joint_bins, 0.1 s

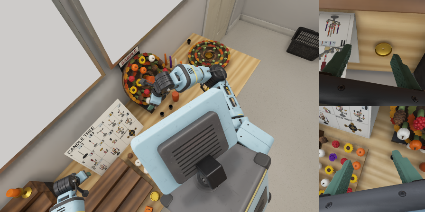R joints 125 41 -67 106 -90 95 35, 525 -159 347, 36 22 -91, 50 -87 -1, 70. L joints 121 53 -99 79 -90 73 15, 622 388 138, 23 -4 -97, 19 98 0, 70. Torso joints 412. Base. Camera 160 100 1113, 36 -30 -88, -78 -62 -11

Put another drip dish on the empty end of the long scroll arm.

128 128 128 128 128 128 128 162 120 122 129 112 125 114 128 162 128 128 128 128
